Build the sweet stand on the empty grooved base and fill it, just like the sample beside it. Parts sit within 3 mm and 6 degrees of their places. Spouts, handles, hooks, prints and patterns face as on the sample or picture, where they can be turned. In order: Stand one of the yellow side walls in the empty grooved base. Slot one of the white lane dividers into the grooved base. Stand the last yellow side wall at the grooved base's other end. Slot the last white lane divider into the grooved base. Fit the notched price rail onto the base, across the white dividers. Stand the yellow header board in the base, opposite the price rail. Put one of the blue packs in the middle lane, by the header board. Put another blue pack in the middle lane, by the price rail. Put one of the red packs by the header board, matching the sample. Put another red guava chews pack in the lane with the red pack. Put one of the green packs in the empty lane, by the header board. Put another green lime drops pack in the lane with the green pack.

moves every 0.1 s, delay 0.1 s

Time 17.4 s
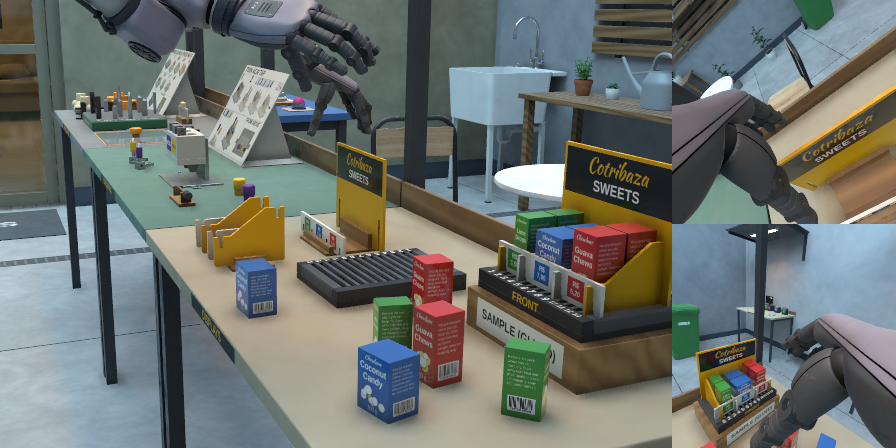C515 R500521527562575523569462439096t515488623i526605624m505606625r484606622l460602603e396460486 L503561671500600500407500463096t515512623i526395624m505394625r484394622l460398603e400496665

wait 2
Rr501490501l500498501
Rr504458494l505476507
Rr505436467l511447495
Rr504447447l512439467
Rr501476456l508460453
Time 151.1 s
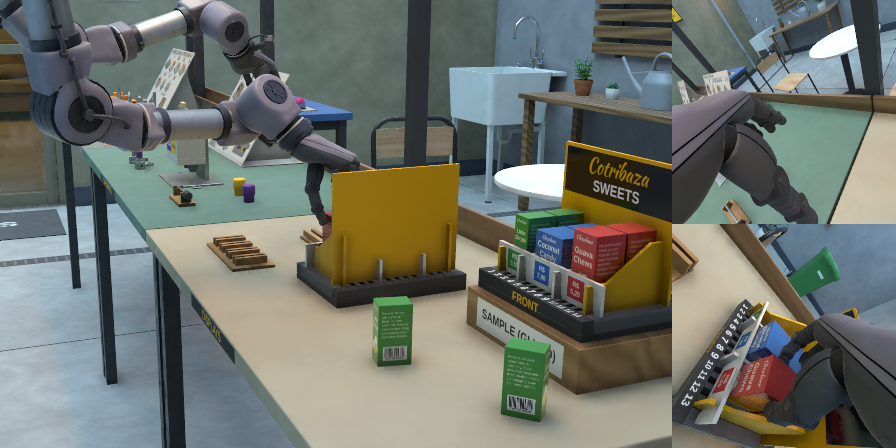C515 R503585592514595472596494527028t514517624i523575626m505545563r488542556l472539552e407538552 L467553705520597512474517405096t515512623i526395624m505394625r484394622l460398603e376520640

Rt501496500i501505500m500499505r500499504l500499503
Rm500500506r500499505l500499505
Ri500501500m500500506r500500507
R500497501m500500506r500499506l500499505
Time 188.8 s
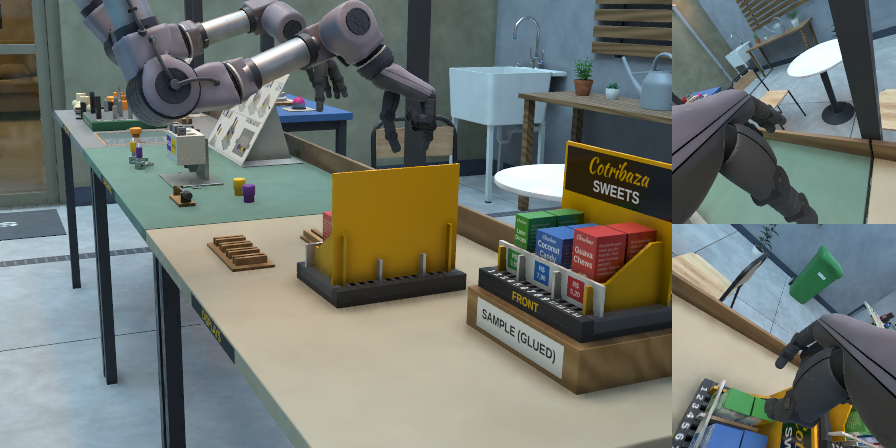C515 R533558607506600493598496522023t515521625i523572626m505544574r489540566l473538559e436533571 L499553735522597509459517410096t515512623i526395624m505394625r484394622l460398603e399520685

hold
hold
hold
hold
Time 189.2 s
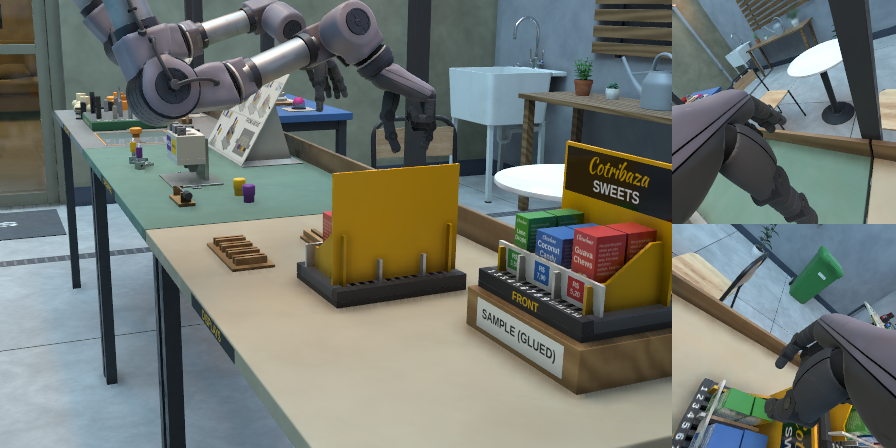C515 R533558607506600493598496522023t515521625i523572626m505544574r489540566l473538559e436533571 L499553735522597509459517410096t515512623i526395624m505394625r484394622l460398603e399520685

hold
hold
hold
hold
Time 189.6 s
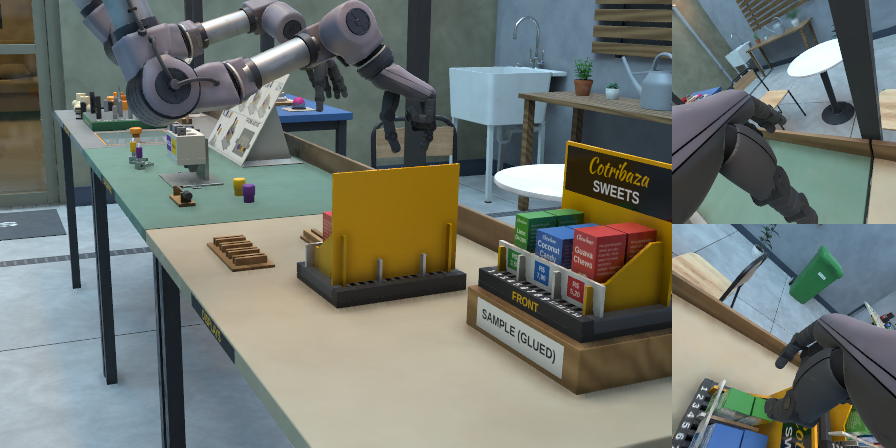C515 R533558607506600493598496522023t515521625i523572626m505544574r489540566l473538559e436533571 L499553735522597509459517410096t515512623i526395624m505394625r484394622l460398603e399520685

done
